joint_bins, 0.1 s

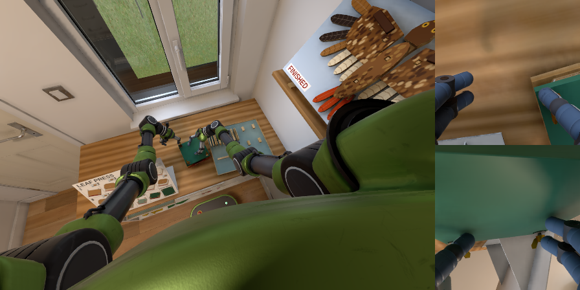R joints -5 19 48 65 -54 149, 525 1 868, -34 69 -64, -92 -37 9, 74, tips 0 -45 145, 12 48 146, -12 44 147. L joints -4 32 42 37 -86 70, 611 126 879, 0 3 -100, -30 -95 -3, 71, tips 0 43 146, 12 -45 146, -12 -45 147. Torso joints 787. Base. Head -20 64. Camera 88 -19 1771, 41 -15 -90, -34 -94 0

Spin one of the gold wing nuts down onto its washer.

128 128 128 128 128 128 147 128 128 128 128 128 128 128 128 128 126 122 138 128 126 132 146 128 128 128 128 128 128 128 128 128 128 128 128 128 128 128
